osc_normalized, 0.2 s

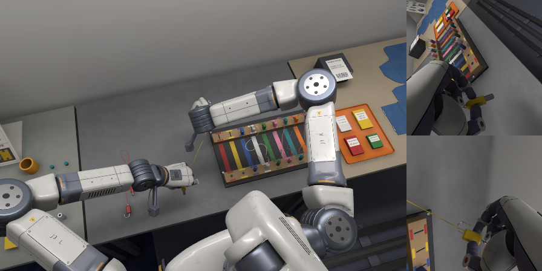R 564 -138 965, 7 -64 -76, 86 43 -28, 4, tips 18 33 106, 18 60 108, 6 45 66, -10 42 60, -21 41 54. L 370 36 928, 13 -6 -99, 15 99 -4, 2, tips 18 -34 106, 19 -58 108, 6 -44 67, -10 -41 59, -21 -41 54. Base. Camera 44 86 1936, 43 -16 -89, -34 -94 0

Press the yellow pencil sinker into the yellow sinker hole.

[-0.001, -0.076, -0.024, -0.092, -0.079, -0.095, 0.96, 0.000, 0.000, 0.000, 0.000, 0.000, 0.000, 0.000, 0.000, 0.000, 0.000, 0.000, 0.000, 0.000, 0.000, 0.000, -0.111, -0.145, 0.092, -0.039, -0.167, -0.034, 1.00, 0.000, 0.000, 0.000, 0.000, 0.000, 0.000, 0.000, 0.000, 0.000, 0.000, 0.000, 0.000, 0.000, 0.000, 0.000, 0.000, 0.000, 0.000]
